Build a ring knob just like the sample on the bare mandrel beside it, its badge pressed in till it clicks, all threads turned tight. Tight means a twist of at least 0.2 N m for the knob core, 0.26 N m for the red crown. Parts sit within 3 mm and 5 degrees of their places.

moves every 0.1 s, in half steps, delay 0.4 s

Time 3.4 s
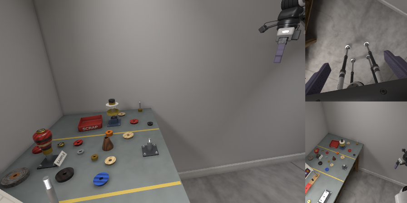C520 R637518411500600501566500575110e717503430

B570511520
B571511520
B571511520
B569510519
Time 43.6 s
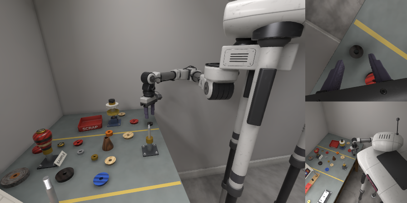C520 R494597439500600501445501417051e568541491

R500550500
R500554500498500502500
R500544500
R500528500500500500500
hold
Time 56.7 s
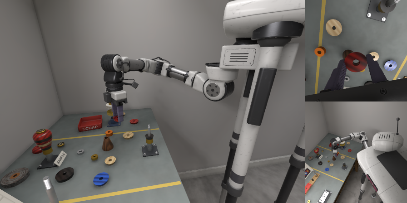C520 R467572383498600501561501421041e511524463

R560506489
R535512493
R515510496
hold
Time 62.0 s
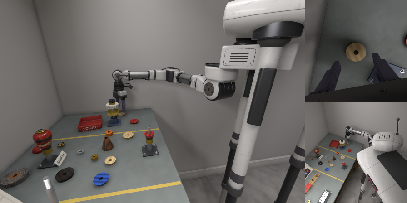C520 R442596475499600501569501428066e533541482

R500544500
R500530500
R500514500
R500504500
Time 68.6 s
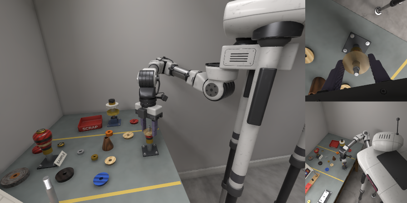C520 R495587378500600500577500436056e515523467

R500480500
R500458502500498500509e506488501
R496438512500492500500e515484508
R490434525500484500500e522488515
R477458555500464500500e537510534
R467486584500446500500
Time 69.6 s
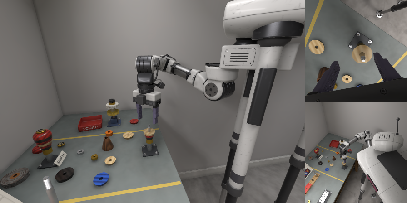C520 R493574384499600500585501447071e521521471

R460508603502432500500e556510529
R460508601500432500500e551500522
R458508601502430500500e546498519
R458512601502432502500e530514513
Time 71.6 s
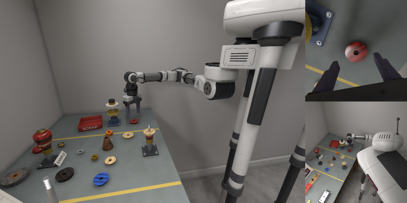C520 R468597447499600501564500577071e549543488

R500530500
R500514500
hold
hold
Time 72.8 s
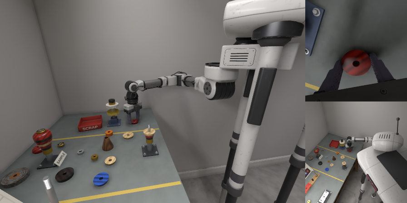C520 R468610447499600501564500576055e550550488

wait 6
R500478500
R500454500
R502426498
R503406496
R506394489500498498500e492452497
R510396475e489452494
R520412450e487452492
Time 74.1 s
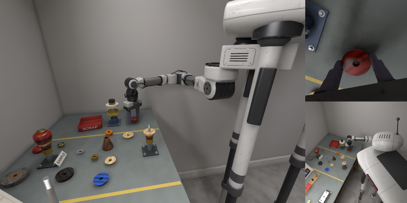C520 R468603447499600501564500576055e550547488

R527432427500500500500e490430488
R536458408e486438486
R539478401e476460484
R540490397
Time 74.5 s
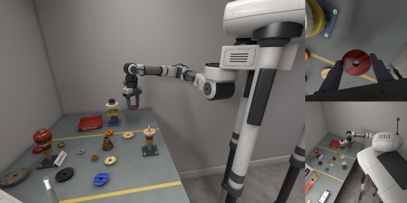C520 R470582443500600501564499577055e549537488

R540492395
R540492395
R540490397498500500500
R540492395
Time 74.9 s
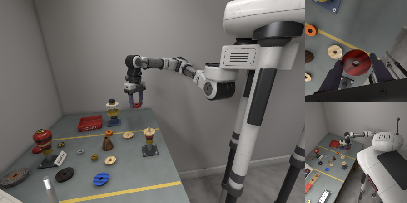C520 R478574423499600501564499577055e545525485

R540492397e434488457
R539492403e432492453
R536496412
R526506435
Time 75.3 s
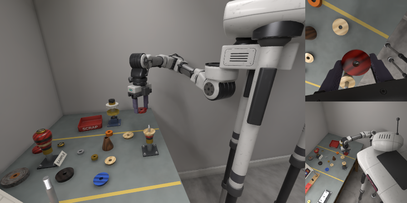C520 R486572401499600501564500577055e535520479

R514512464
R504510484
hold
hold
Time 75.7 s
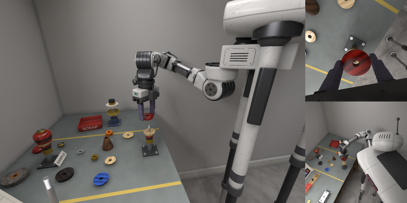C520 R494571381499600500564500577055e521517469

hold
R500512502
R500524502
R500530502
R498530500
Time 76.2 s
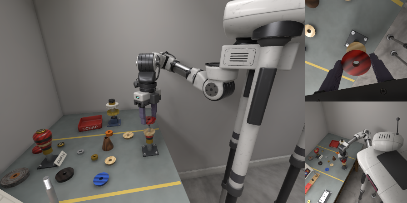C520 R495572378499600500564500577055e517516466

R498532500
R500532500
R500526500
R500520500500500500512
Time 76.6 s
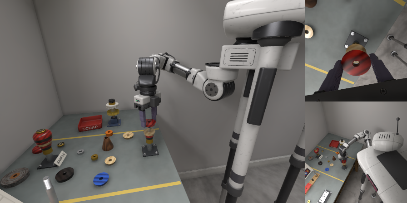C520 R495576378500600500564500577055e517518467

R500510500
hold
hold
hold
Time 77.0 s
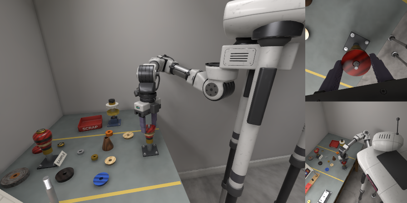C520 R495583378500600500564500577055e516521467

hold
hold
hold
R500482500
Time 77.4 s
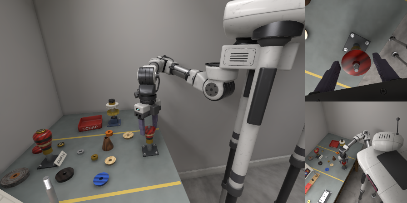C520 R495584378500600500564500577067e516521467

R498462498500500500506
R483450491
R464450484
R437470474
R417494463
R405506459
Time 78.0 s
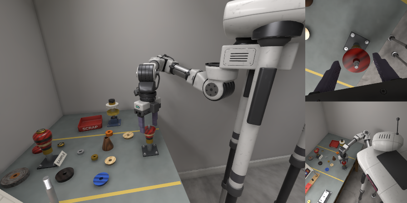C520 R495579378499600500564500577067e516518466

R403508459
R403510459
R403510457
R401510457
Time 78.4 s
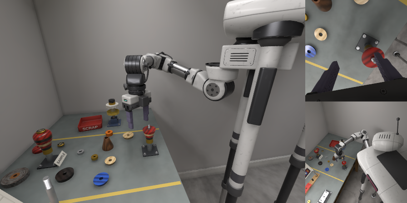C520 R480574371500600500564500577073e507517456

R401510457500500500500
R403510459
R403512459
R401512459
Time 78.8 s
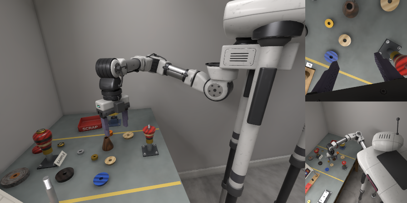C520 R462575364500600500564500577073e500519446

R403514459
R409530460
R418548465
R441568477
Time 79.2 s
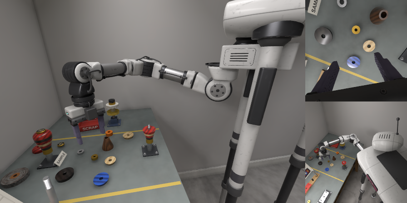C520 R441577355501600501564499577073e491523430

R468576487
R486564496
R496542499
R498520500
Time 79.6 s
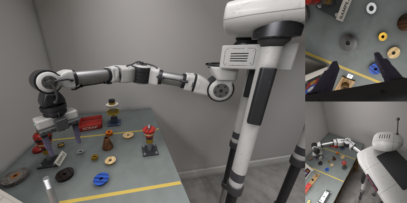C520 R422583347500600501564499577073e486528411

hold
hold
hold
R502516500
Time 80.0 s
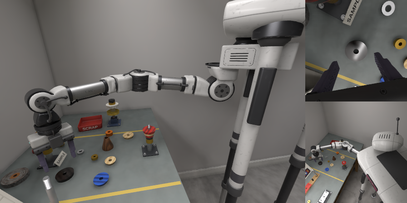C520 R418595345500600501564499577073e484535407

R502534502
R500550502
R500552502
R500544500
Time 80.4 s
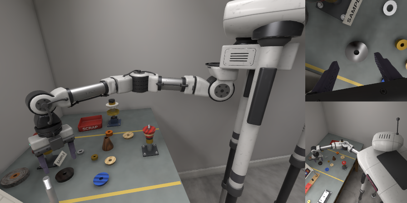C520 R418597345499600501564500577073e484536407

R500528500
R500514500
hold
hold
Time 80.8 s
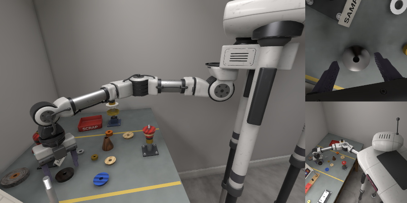C520 R418608346500600501564500577073e484541407

R500500500500500500476
hold
hold
hold
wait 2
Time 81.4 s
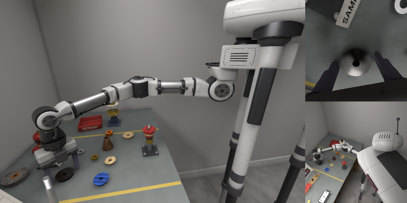C520 R418609346499600501564500577073e484542407

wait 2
R500480500500500500490
R500456500
R500428500
R504408501
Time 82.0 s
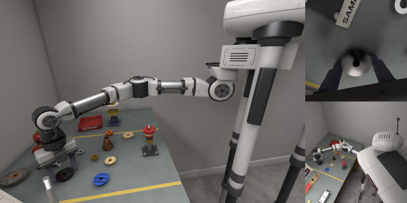C520 R418610346499600501564500577057e484542407

R514396502
R527398510
R549414522
R572436531
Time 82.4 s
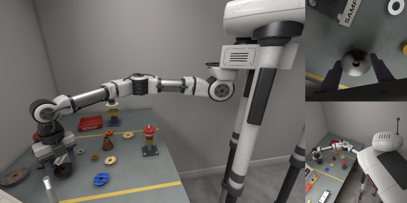C520 R418601346499600501564500577057e484538407

R589460538
R597478541
R601488544
R601490544
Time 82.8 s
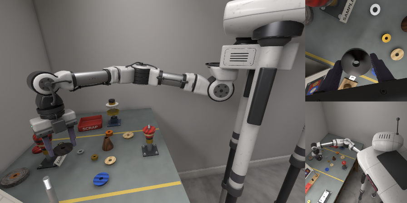C520 R424580348499600501564500577057e486527414

R601492544
R601492542
R601492542
R603492544
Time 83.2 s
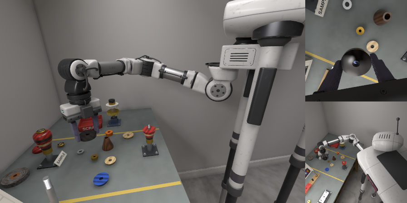C520 R444574356499600501564500577057e493521433

R603492544498500500500
R601492542
R595494539
R584496535
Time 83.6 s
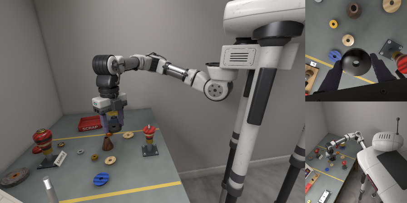C520 R465572365499600500564500577057e502517448

R559506525
R536512514
R515510506
R504504503
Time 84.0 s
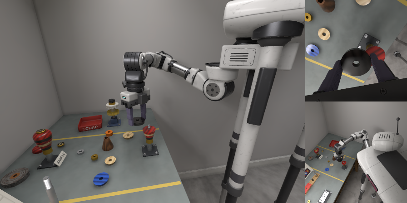C520 R489571375499600499564501577057e515515464

hold
hold
R498514500
R498530500502500500500
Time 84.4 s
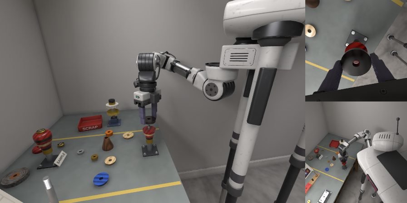C520 R495572378499600499564501577057e518516466

R498536500
R498534498
R500526498
R500518500500500500512
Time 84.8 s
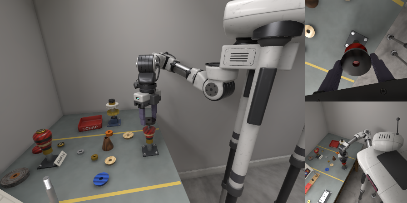C520 R495574378500600500564501577057e518517467

R500512500
hold
hold
hold
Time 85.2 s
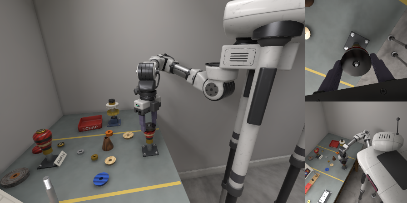C520 R495581378500600500564500577057e516519466

hold
hold
hold
R500488500
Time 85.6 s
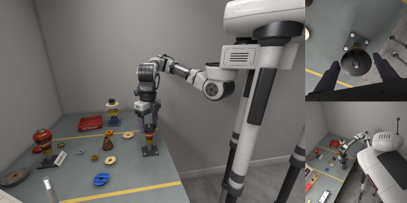C520 R495582378500600500564500577069e516520466

R500474500
R500464500
R500460500
R500466500
R500476500
hold
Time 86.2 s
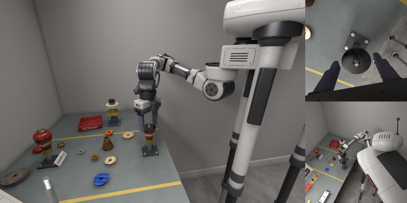C520 R495578378500600500564500577069e517518466

hold
R500500500
hold
hold
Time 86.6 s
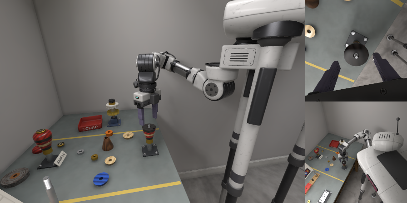C520 R495572378500600500564500577069e517515466

B503496505
B510490513
B517482522
B524475530
B529470538
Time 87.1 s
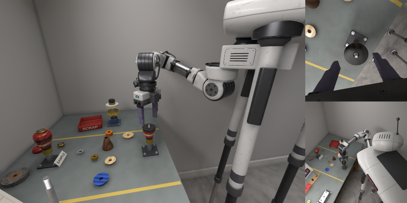C520 R495572378500600500564500577069e517515466

R500500502 B533466544
B536463547
B538462548
B538462548
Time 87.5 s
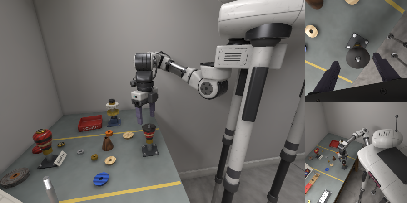C520 R492572379500600500558500581069e510515468

B536464547
B532467543
B528471537
B523476530
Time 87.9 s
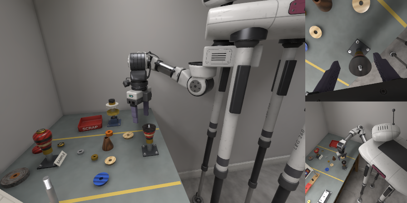C520 R485572382500600500545500589069e487515473

B516483522
B509490513
hold
hold
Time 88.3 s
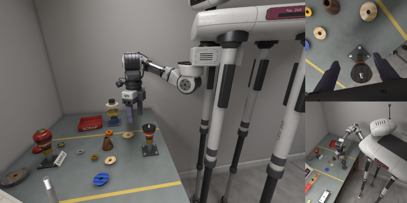C520 R481572384500600500535500594069e475515474

hold
hold
hold
R479502503500496502504
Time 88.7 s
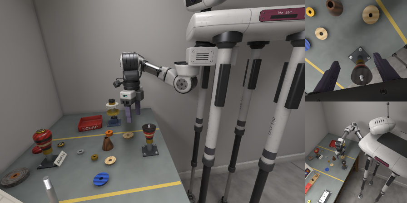C520 R479572384500600500532500595069e468515474

R457502504499492504500
R430504506499490506500
R410506506499486508500
R398508509501482508500
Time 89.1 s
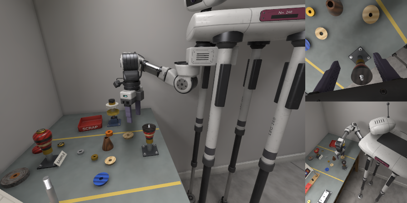C520 R479572384499600500532500595069e469515474

R391508510500482510500
R389508509500482510500
R389506509500482510500
R392506508500482510500
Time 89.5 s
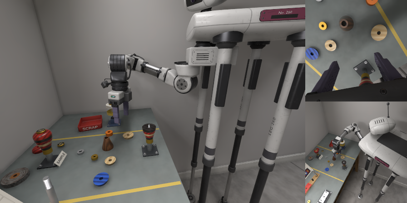C520 R460573385494600499521502598073e469520476

R392506508500482512500
R390508507500482512500
R390508507502482510500
R390506505502482510500
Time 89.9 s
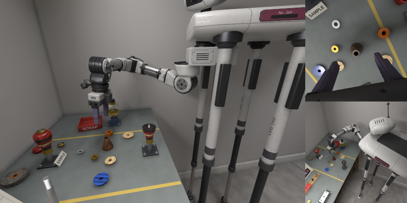C520 R439574387488599499510502599073e468522476

R391506501500484510500
R389506495501488508500
R390508491501490506500
R391508483501492506500
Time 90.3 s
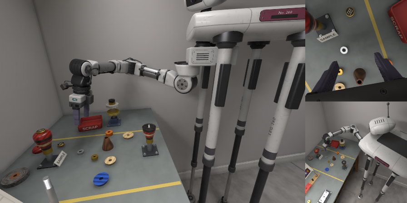C520 R416576389482598498496501600073e466525473

R394510478
R401524475499498504500
R411542474
R430564479
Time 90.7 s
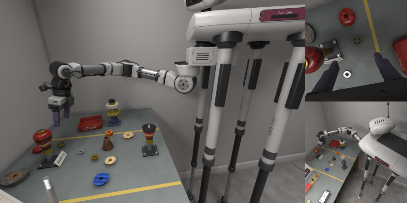C520 R393577388477597498487499599073e461527464

R454572485
R473562492
R486540496
R494520497
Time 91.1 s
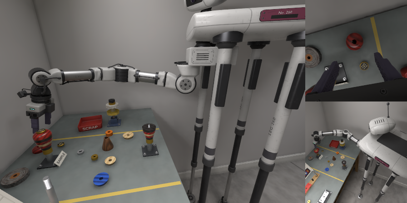C520 R373584384476597498486499599073e456532446

R498506498500500500500
hold
hold
R496516501
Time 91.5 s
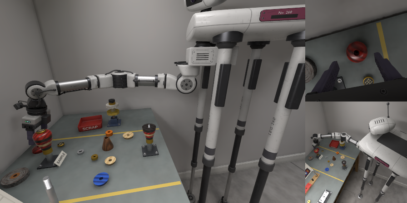C520 R367595383475597498486499599073e455539439

R490534502
R486550500
R486554498
R490544498
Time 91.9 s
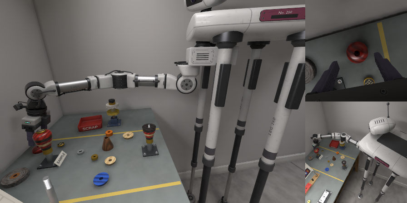C520 R367596383475597498486499599073e455539438

R494528499
R496512499
hold
R500502500
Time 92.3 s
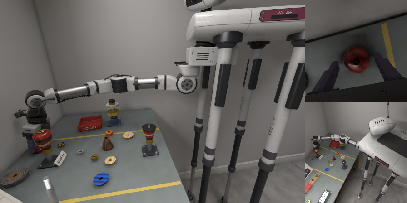C520 R364606383476597498486499599073e455544434

R500500500500500500473
R500500500
hold
hold
hold
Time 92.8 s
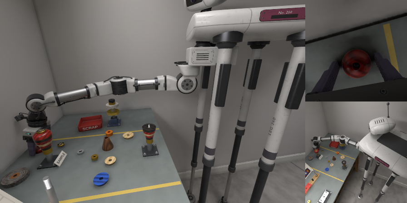C520 R364608383475597498486499599073e455546433

hold
hold
hold
R506480501
